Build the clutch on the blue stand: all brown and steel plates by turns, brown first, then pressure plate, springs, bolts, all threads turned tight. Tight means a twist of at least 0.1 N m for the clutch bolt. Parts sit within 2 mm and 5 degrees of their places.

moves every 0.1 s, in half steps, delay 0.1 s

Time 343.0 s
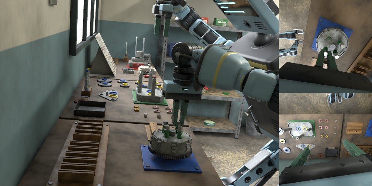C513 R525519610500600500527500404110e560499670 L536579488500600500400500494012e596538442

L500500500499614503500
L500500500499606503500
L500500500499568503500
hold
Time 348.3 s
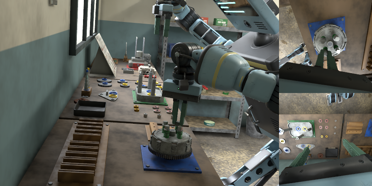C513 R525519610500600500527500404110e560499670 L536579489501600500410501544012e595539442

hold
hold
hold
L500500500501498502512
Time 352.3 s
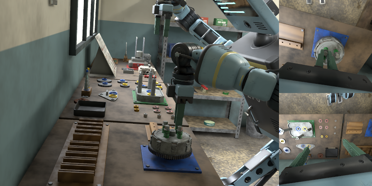C513 R525519610500600500527500404110e560499670 L536579488501600500496500400012e596538442

L500500500499614503500
L500500500501614502500
L500500500501614502500e500502500
L500500500499614503500
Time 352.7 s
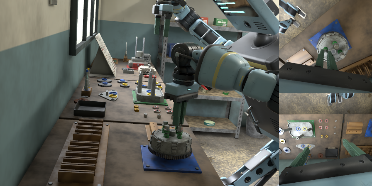C513 R525519610500600500527500404110e560499670 L536579488501600500423501436012e596538442

L500500500499614503500
L500500500499614503500e500500500
L500500500499614503500
L500500500499612503500
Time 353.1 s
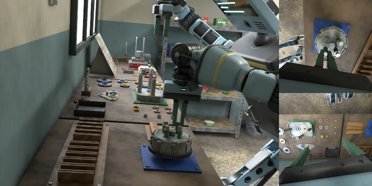C513 R525519610500600500527500404110e560499670 L536579488501600500401501515012e596539442

L500500500499606503500e500500500
L500500500501568502500
hold
L500500500501504502500
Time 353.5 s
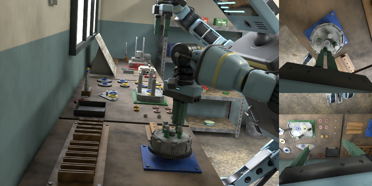C513 R525519610500600500527500404110e560499670 L536579488501600500427501569012e595539442

hold
L500500500501500502512
L500500500501498502500
L500500500500488500500
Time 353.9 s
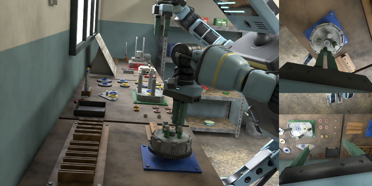C513 R525519610500600500527500404110e560499670 L536579488500600500427500569020e596539442

L500500500500450500500
L500500500502412499500
L500500500502394499500e500496500
L500500500501390497500
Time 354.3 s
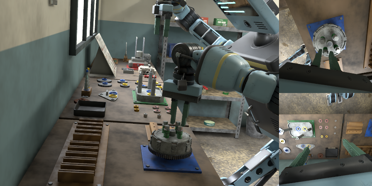C513 R525519610500600500527500404110e560499670 L536580488500600501405500531024e596539442

L500498500501388497500
L500500500501388497500e498496501
L500500500501388497500
L500500500501388497500
